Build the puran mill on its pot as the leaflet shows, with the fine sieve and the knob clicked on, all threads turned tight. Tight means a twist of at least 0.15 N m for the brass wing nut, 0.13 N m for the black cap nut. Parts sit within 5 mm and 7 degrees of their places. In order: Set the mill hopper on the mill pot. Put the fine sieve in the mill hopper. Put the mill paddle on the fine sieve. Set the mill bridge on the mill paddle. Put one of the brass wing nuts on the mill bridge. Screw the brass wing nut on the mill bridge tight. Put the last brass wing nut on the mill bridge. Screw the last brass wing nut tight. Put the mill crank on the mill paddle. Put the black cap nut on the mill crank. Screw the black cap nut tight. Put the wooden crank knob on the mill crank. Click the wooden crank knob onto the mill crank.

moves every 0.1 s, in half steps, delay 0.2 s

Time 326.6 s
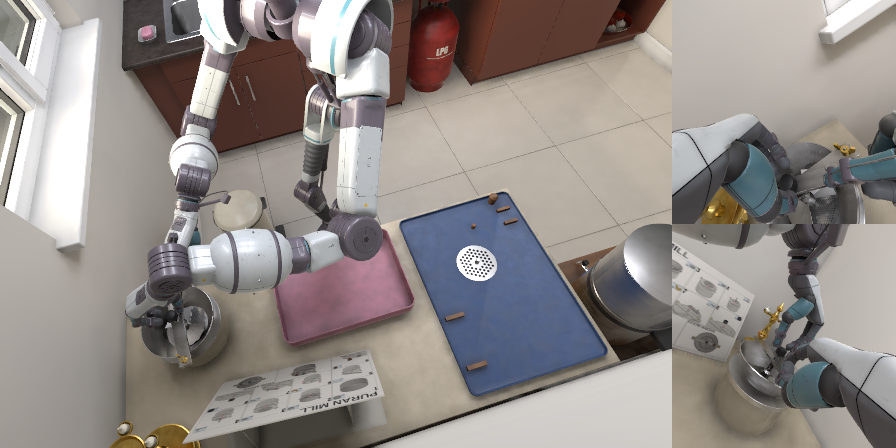C559 R371740358488591459474458413000t545596617i540636649m508550580e349744505 L370727323501600501582499558035t521470653i530415655m506415654e490719369

L496498499496382502500
L496498499497388500500e406510535
L496496499496414499500e427490513
L499498499497454497500
hold
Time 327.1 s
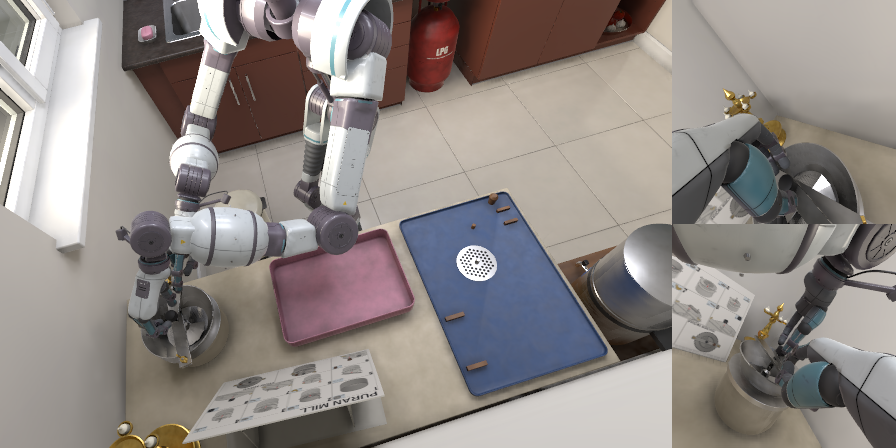C559 R371740359488591459474458413000t545596617i540636649m508550580e349744505 L369727323499600501511499599035t521470653i530415655m506415654e472724377

L501500499499498499500
L500498500499500499500
hold
L500502500t500497500i500504500m500503500
L503508500t500495500i500505500m500505500
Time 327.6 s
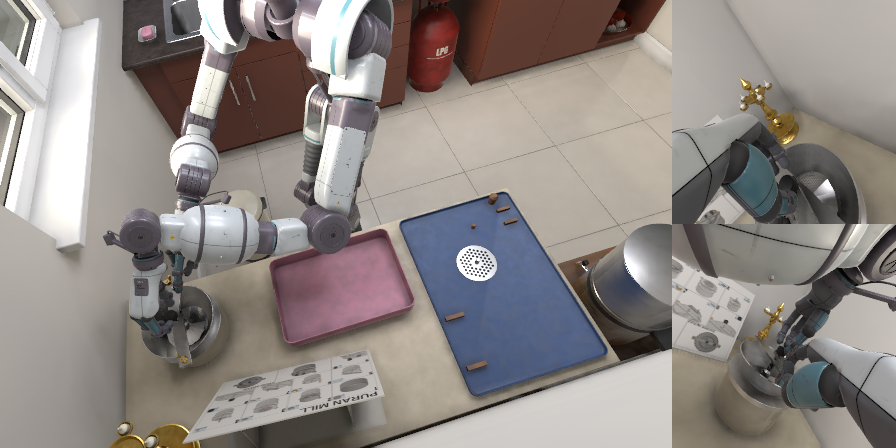C559 R371740359488591459474458413000t545596617i540636649m508550580e349744505 L369727322500600500504500600034t521469653i530415655m506415654e470723376

L506514500i500505500
L504516498t500496500i500505500m500505500
L501510499t500496500i500505500m500505500
L500506500t500496500i500506500m500505500
Lt500501500i500500499m500505500
